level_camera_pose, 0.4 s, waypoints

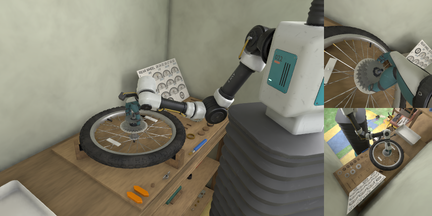R -112 536 946, 3 100 2, -55 -1 83, 83, tips 15 -1 125, 23 96 125, 7 97 125, -10 42 58, -21 41 52. Base. Camera 1477, 2 45 89, 100 -4 0
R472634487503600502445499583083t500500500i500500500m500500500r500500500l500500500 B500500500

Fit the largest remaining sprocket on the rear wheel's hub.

R472634487502600502445500583090t500496500i501505500m500505500 B500499500
